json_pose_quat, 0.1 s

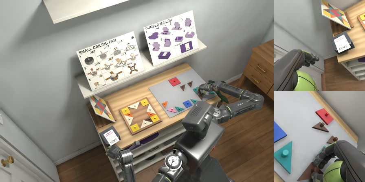R 284 -517 860, -1 0 -100, 100 -9 -1, 13, tips 15 34 124, 24 62 125, 7 61 125, -10 40 66, -22 40 59. L 308 398 1125, -1 -1 -100, -100 0 1, 96, tips 15 12 123, 21 -106 124, 4 -106 125, -13 -107 122, -28 -104 102. Base. Camera -173 638 2400, 46 -41 -79, -72 -70 -5
{"right": {"position": [0.284, -0.517, 0.860], "rotation": [0.003, -0.737, -0.676, 0.003], "gripper": 0.013, "thumb": [0.015, 0.034, 0.124], "index": [0.024, 0.062, 0.125], "middle": [0.007, 0.061, 0.125], "ring": [-0.010, 0.040, 0.066], "little": [-0.022, 0.040, 0.059]}, "left": {"position": [0.308, 0.398, 1.125], "rotation": [0.004, 0.707, -0.707, 0.001], "gripper": 0.096, "thumb": [0.015, 0.012, 0.123], "index": [0.021, -0.106, 0.124], "middle": [0.004, -0.106, 0.125], "ring": [-0.013, -0.107, 0.122], "little": [-0.028, -0.104, 0.102]}, "base": [0.000, 0.000, 0.000]}

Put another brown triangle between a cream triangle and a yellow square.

{"right": {"position": [0.284, -0.517, 0.851], "rotation": [0.002, -0.737, -0.676, 0.003], "gripper": 0.006, "thumb": [0.015, 0.037, 0.124], "index": [0.024, 0.058, 0.125], "middle": [0.007, 0.056, 0.125]}, "left": {"position": [0.307, 0.398, 1.125], "rotation": [0.005, 0.707, -0.707, 0.000]}}
